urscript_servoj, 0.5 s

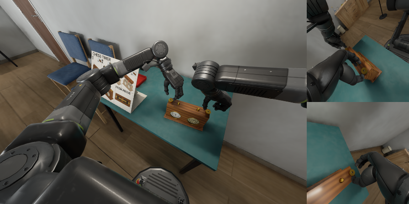R joints 108 17 -104 100 79 -108 141, 473 -94 953, 0 0 -100, 47 -88 0, 35, tips 15 22 125, 24 71 126, 6 72 126, -10 41 67, -22 39 60. L joints 81 34 -67 83 110 -87 -61, 480 100 953, 0 0 -100, 34 94 0, 35, tips 15 -22 125, 24 -71 126, 6 -72 125, -10 -41 66, -22 -39 60. Torso joints 260. Base. Camera 101 32 1345, 59 27 -76, 39 -92 -3
servoj([1.8775, 0.2918, -1.8156, 1.7505, 1.3731, -1.8789, 2.4676]) # right
rq_move(163) # right
set_thumb([0.015, 0.022, 0.125]) # right
set_index([0.024, 0.071, 0.126]) # right
set_middle([0.006, 0.072, 0.126]) # right
set_ring([-0.010, 0.041, 0.067]) # right
set_little([-0.022, 0.039, 0.060]) # right
servoj([1.4087, 0.5857, -1.1635, 1.4455, 1.9139, -1.5143, -1.0719]) # left
rq_move(163) # left
set_thumb([0.015, -0.022, 0.125]) # left
set_index([0.024, -0.071, 0.126]) # left
set_middle([0.006, -0.072, 0.125]) # left
set_ring([-0.010, -0.041, 0.066]) # left
set_little([-0.022, -0.039, 0.060]) # left
set_torso([0.260])
set_base([0.000, 0.000, 0.0000])

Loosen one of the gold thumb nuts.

servoj([1.8746, 0.2634, -1.9319, 1.7465, 1.3704, -1.7684, 2.5169]) # right
set_little([-0.021, 0.040, 0.059]) # right
servoj([1.3465, 0.5891, -1.1842, 1.4408, 1.8784, -1.4652, -1.1174]) # left
set_little([-0.021, -0.039, 0.060]) # left
